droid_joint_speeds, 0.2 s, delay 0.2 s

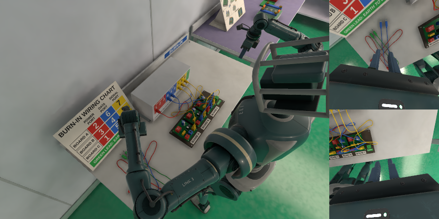R joints 113 79 -90 114 101 -104 21, 377 -368 338, 9 2 -100, 28 -96 1, 22. L joints -17 101 21 115 100 -81 -4, 388 397 265, 13 -4 -99, -54 -84 -4, 22. Torso joints 461. Base. Camera 10 550 1055, 42 -38 -82, -66 -75 1

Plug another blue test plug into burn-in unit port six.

[0.01, 0.00, 0.00, 0.00, 0.01, -0.01, 0.00, 0.80, 0.78, -0.21, -0.86, -0.04, -0.26, 0.23, 0.22, 0.80, -0.003, 0.000, 0.000, 0.00]
